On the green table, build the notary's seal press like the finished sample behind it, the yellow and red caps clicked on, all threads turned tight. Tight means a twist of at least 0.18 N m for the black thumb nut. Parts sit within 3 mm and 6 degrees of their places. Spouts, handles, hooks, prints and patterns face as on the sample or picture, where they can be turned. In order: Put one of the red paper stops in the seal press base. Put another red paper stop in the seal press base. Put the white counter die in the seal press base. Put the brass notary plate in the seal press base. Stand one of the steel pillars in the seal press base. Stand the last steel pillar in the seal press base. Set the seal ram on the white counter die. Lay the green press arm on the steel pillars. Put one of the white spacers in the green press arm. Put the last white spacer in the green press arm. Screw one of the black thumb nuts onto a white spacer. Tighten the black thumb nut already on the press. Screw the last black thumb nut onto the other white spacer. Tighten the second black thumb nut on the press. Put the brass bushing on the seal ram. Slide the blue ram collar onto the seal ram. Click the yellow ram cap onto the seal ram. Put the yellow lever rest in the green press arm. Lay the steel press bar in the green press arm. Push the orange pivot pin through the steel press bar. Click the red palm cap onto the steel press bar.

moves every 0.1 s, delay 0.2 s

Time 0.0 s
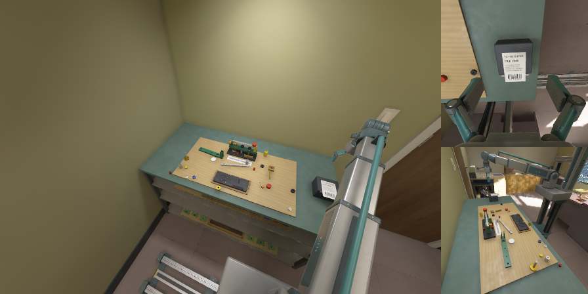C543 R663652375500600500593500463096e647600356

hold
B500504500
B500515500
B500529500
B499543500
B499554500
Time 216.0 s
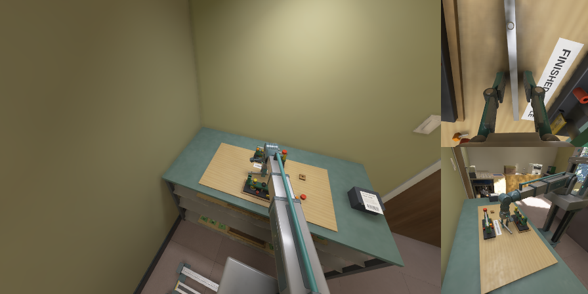C544 R569704402500600500509500600029e566644377

hold
hold
hold
hold
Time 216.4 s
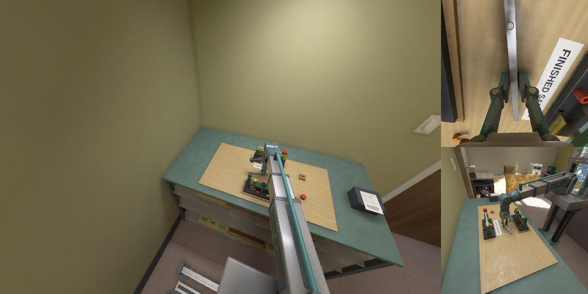C544 R569704402500600500509500600011e566644377

hold
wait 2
R500493499
R500486499500501500500
R500477498500506500500
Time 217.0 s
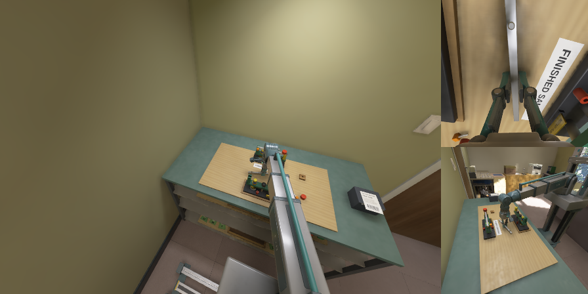C544 R569704402500600500509500600011e566644377

R499472496500512500500
R499471493500520500500
R498473491500526500500
R498474490500530500500
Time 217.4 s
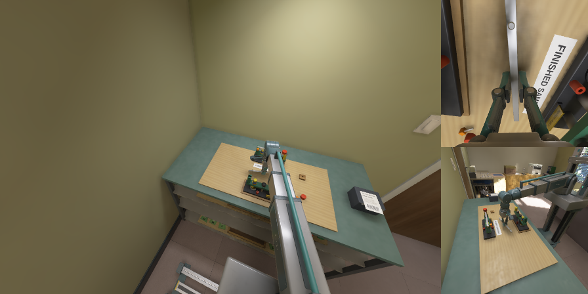C544 R569698401500600500516500599011e566638376

R497476489500532500500
R497476488500532500500
R497476488500532500500
R498476488500533500500
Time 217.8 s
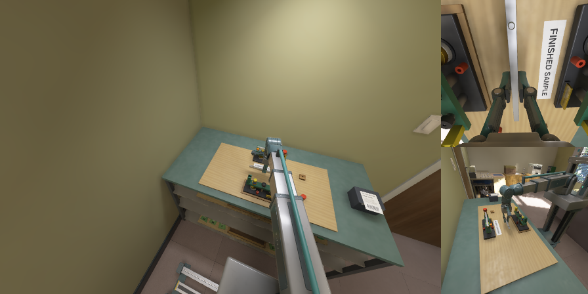C544 R569690398500600500546500589011e565631373

R498477489500533500500
R498477489500533500500
R497478488500533500500
R497481488500533500500
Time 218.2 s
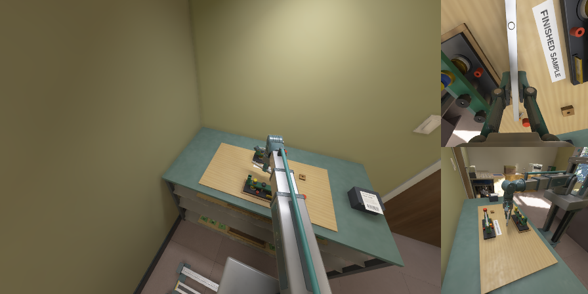C544 R568683395501600500573499568011e564625369

R497484488500534501500
R497489488500534501500
R497492488500534501500
R497493488500534500500
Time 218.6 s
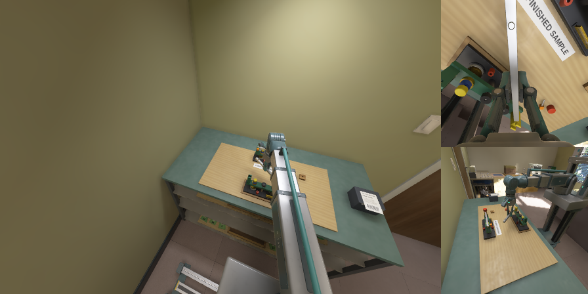C544 R567677391500600500593500538011e564621366

R498493488500535500500
R498493488500535500500
R498494488500535500500
R497494488500534500500
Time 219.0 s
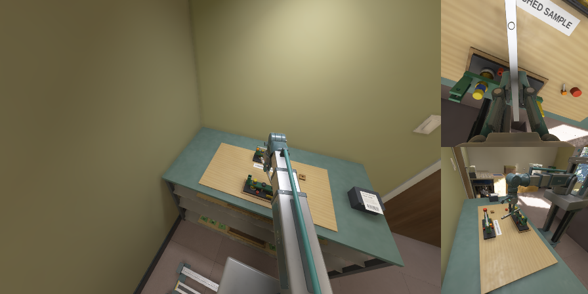C544 R566675387500600500600500502011e563619362

R497494488499534500500
R497494488500534500500
R497494488500534500500
R497493488500535500500
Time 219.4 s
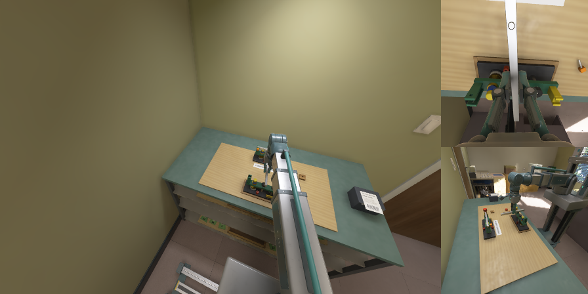C544 R566673384500600500594500465011e562618358

R497493488500535500500
R497493488500535500500
R498494488500534500500
R498494488500534500500
